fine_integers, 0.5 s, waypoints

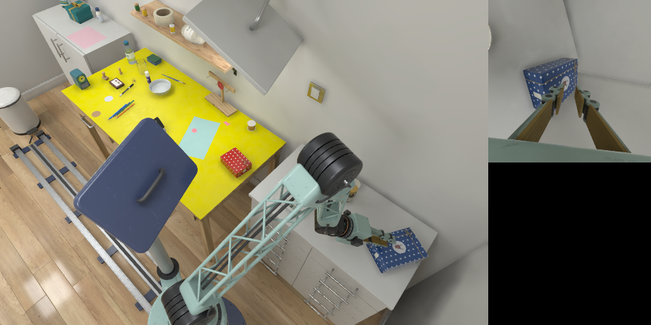R 860 -30 203, 79 -36 -50, 45 -21 87, 30. Base. Camera 103 -258 1445, 23 54 -81, 93 -38 1
86048,-2974,20336,18215,11749,6813,3003,0,0,0

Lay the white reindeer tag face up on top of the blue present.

81250,-722,27545,18235,11738,6753,3004,-2,0,-1
